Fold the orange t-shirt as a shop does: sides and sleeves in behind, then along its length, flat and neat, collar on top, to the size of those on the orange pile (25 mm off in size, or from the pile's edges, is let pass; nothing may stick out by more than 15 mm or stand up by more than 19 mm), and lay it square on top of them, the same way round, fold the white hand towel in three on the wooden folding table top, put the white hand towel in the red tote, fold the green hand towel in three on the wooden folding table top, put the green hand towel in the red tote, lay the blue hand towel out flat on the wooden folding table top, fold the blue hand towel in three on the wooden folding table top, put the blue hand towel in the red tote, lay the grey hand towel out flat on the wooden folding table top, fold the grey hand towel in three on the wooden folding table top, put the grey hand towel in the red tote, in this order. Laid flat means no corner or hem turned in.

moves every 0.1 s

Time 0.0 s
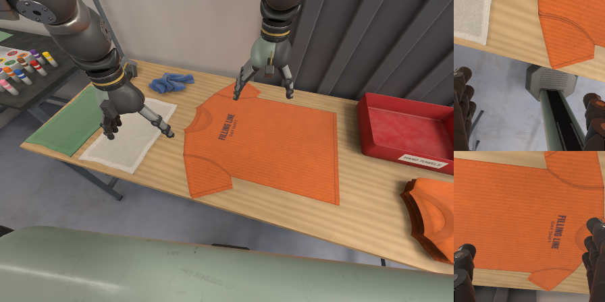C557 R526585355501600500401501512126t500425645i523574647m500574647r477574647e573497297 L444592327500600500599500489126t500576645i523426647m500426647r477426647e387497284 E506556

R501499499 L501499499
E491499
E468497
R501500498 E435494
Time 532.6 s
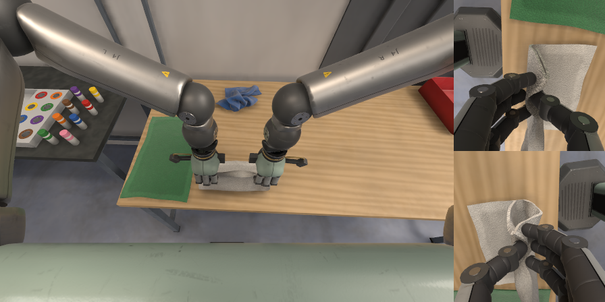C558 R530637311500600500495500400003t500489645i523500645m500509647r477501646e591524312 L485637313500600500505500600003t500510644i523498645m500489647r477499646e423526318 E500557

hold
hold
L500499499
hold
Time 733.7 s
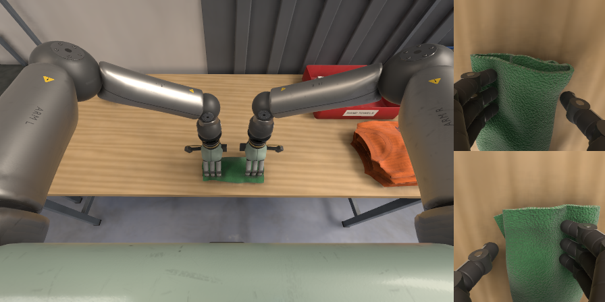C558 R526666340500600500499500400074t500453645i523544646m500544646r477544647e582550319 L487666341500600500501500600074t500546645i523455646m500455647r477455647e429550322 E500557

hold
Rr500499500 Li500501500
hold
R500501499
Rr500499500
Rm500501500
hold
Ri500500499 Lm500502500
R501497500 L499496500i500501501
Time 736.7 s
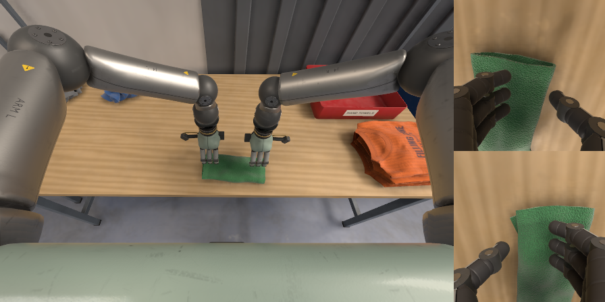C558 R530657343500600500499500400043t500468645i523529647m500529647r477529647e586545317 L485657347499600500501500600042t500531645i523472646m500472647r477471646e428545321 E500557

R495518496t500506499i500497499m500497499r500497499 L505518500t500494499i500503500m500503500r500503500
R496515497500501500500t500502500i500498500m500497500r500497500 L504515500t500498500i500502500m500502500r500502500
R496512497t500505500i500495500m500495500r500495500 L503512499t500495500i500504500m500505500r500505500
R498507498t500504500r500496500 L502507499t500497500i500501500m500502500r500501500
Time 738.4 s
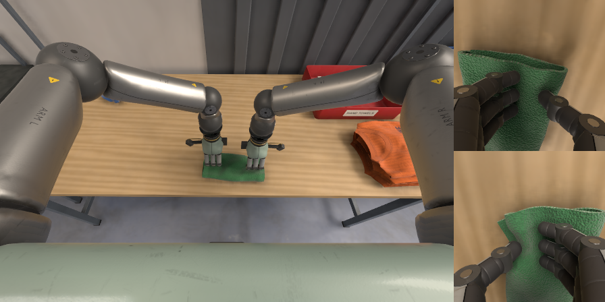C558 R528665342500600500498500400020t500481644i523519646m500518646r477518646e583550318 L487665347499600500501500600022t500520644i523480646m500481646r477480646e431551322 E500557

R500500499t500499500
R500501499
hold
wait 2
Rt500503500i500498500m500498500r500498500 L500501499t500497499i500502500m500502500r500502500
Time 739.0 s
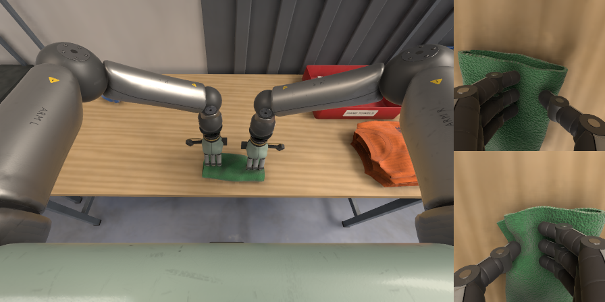C558 R528666342500600500498500400020t500481644i523519646m500518646r477518646e583550318 L487665347499600500501500600022t500520644i523480646m500481646r477480646e432551322 E500557

Rt500507498i500496499m500496499r500496499 Lt500493497i500504499m500505499r500504499
Rt500511496i500494498m500494498r500494498 Lt500489496i500506499m500506499r500506498
R500501499t500510497i500494499r500494499 Lm500506499
Rm500496499 L499500499t500493498i500504499r500504499
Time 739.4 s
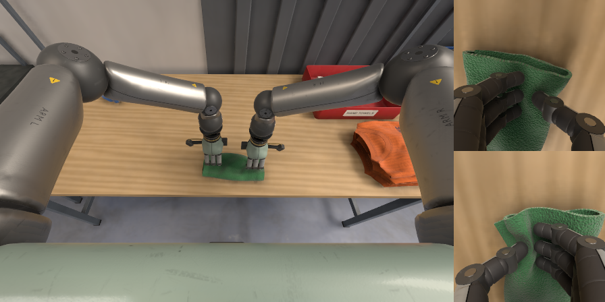C558 R528666342500600500498500400005t500490641i523513645m500513645r477513645e583550318 L487666347499600500501500600007t500511641i523486645m500486645r477485645e432551322 E500557

Rt500505499i500497500m500497500r500496500 Lt500495499i500503499m500504499r500504499
Rt500504499i500497499m500496500r500496499 Li500503500r500504500
R499500499t500505499r500495499 Lt500497500i500503500m500503500
Ri500497500m500495499 L500501499t500497500m500503500r500503500
Lt500497500i500503500m500504500r500503500
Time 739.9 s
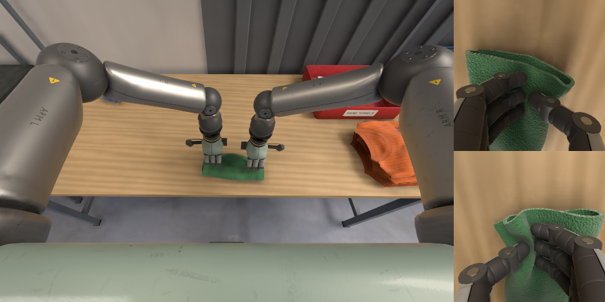C558 R528666342500600500498500400004t500491642i523510644m500512646r477512646e583551319 L487666347499600500501500600002t500508641i523489645m500488645r477488645e431551322 E500557

Rt500505498i500497500r500495499 Lt500496499m500504499r500503499
R500501500t500506497m500494498r500494498 Li500503500m500505499r500504500
Lt500496499
R500500499 Lt500496499i500503500
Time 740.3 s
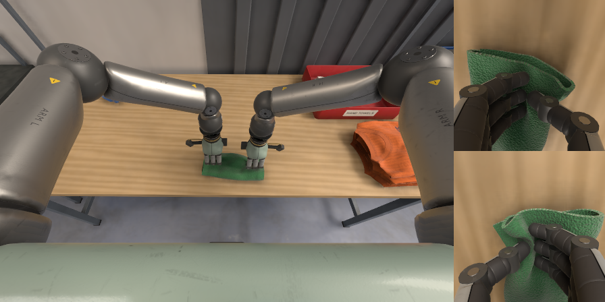C558 R528666342500600500498500400003t500492642i523508645m500512646r477511646e583551319 L487666347499600500501500600000t500507641i523491645m500489646r477491645e432551322 E500557

Rt500506498 Lt500495498i500503499m500506498r500503499
Li500503499r500503499
R500501499 Lt500495498i500503499r500503499
Ri500498499m500493498
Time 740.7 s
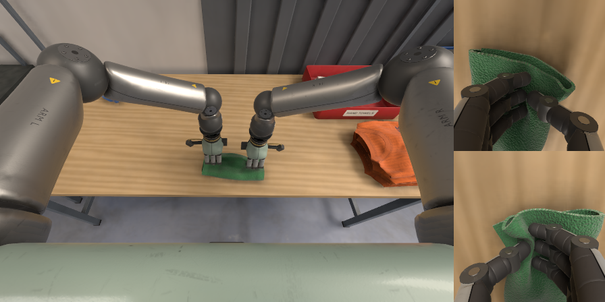C558 R528666342500600500498500400003t500492642i523508645m500512646r477508645e583551319 L487666347499600500501500600000t500506641i523493645m500489646r477492645e432551322 E500557

Rt500506498
hold
Ri500498500 Lt500495498
Rr500497500
L499501500m500507498r500503499
hold
Rt500507497i500498499m500492498r500497499 Lt500495498
L500500499i500502500
hold
Rr500497499 Lt500494498
R500501500
Li500502499
R500500499 Li500503499m500508497r500503499
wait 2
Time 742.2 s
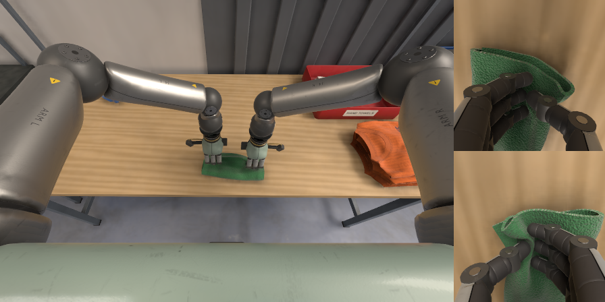C558 R528666342500600500498500400003t500492643i523507645m500512647r477507645e583551319 L487666347499600500501500600000t500505642i523494645m500489646r477494645e432551322 E500557

R500498499 L499498499t500494497
R500495499 L499495499
R500491500 L500491499
R499487500i500498500 L500487499
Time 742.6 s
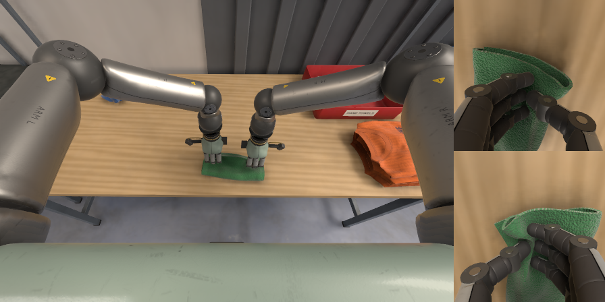C558 R528665342500600500498500400003t500492643i523507644m500512647r477507645e583550318 L487664347499600500501500600000t500505642i523496644m500489646r477494644e431550322 E500557

R499485500m500492497 L500485499
R500485499 L500486498r500502500
R500485499t500508497 L500486499
R500486499 L500486499
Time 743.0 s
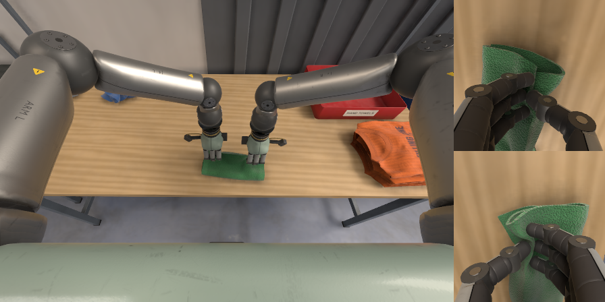C558 R528658342500600500498500400002t500493643i523506645m500512647r477506645e585546318 L487657347499600500501500600000t500505642i523496644m500489647r477495645e430546322 E500557

R499486500m500491497r500497499 L500486499m500509497
R499486500500499500500i500498499 L500486499
R499486500 L499486499500500499500
R500486499 L499487499t500494497
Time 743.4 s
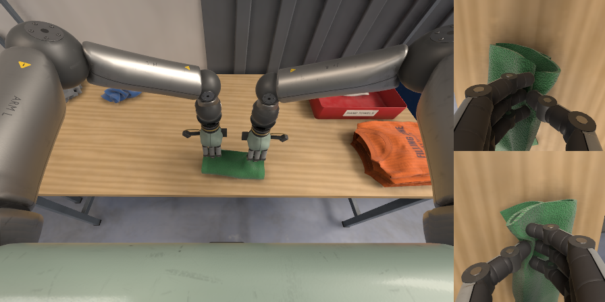C558 R527652342500600500499500400003t500493643i523505644m500513647r477506645e585542317 L487651347500600500501500600000t500505642i523496644m500489647r477495645e428543321 E500557

R500489499 L500489499i500501500
R500492499 L500491499
L500495499
Lr500502499
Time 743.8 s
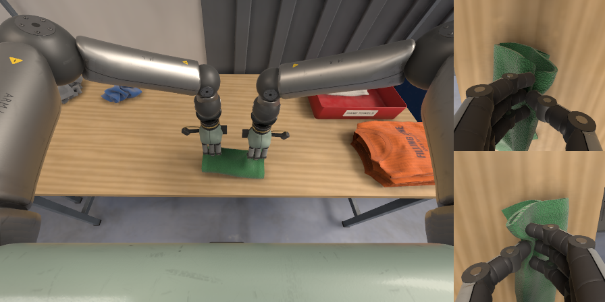C558 R528649342500600500499500400003t500493643i523505644m500513647r477506645e586541317 L487649347500600500501500600000t500505642i523497644m500489647r477495645e427541321 E500557

hold
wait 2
R500499499501500500500
hold
hold
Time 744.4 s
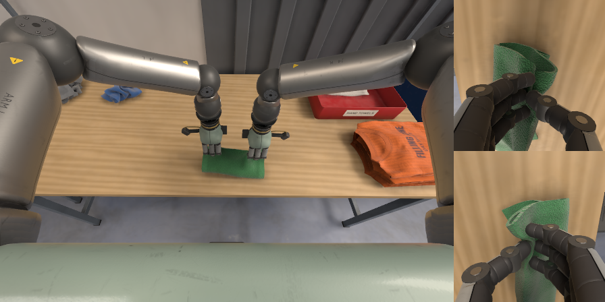C558 R528649342500600501499501400003t500493643i523505644m500513647r477506645e586541317 L487649347500600500501500600000t500505642i523497644m500489647r477495644e427541321 E500557

R500493501 L499494500
R499486503 L499487501
R499481504 L500482502
R500479504 L500480502
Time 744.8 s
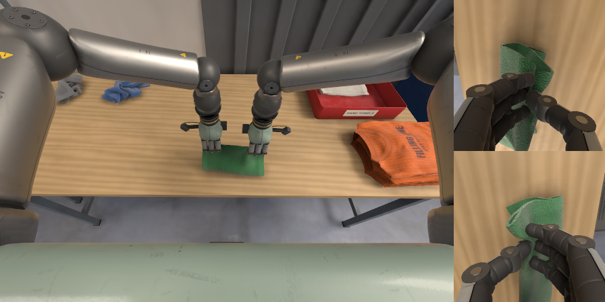C558 R527643344500600501499501400003t500493643i523505644m500513647r477506645e587538316 L487643348500600500501500600000t500505642i523497644m500489647r477496644e427538321 E500557

R500478506 L500478503
R500477506499500500500 L500477504
R499476506e496485498 L500477503
R499476506 L500476503e504485497
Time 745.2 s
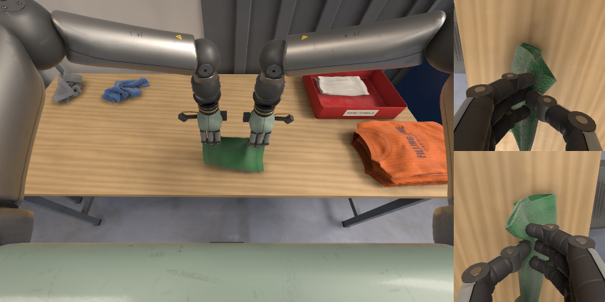C558 R527635347500600500499500400003t500493643i523505644m500513647r477506645e587532315 L487635350500600500501500600000t500505642i523497644m500489647r477496644e426533319 E500557

R500475506 L500476503500501501500
R500475506 L500476504
R500476506 L501477505
R500476507 L500477505
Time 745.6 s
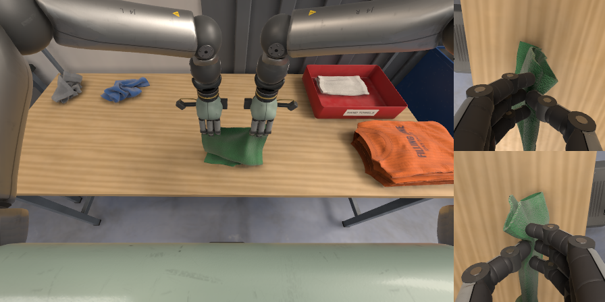C558 R527622350500600500499500400003t500493643i523505644m500513647r477506645e586525314 L487623352500600500502500600000t500505642i523497644m500489647r477496644e427526318 E500557

R499477508 L500477506
R499477508 L499477507e507483496
R500477508e491482497 L500476507e509479494
R500476508e489478495 L500476507e509482495
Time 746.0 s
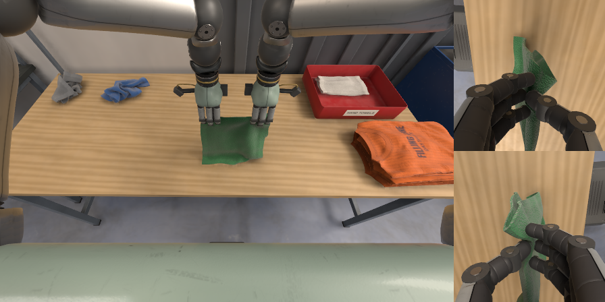C558 R527613354500600500499500400003t500493643i523505644m500513647r477506645e584519312 L487613355500600500502500600000t500505642i523497644m500489647r477496644e428518316 E500557

R500476509e490482496 L500477507e508488496
R500477509e491488497 L499478508e507490497
R500477509e491489498 L499477509e508490496
R500478508e489486496 L500478508e510486495
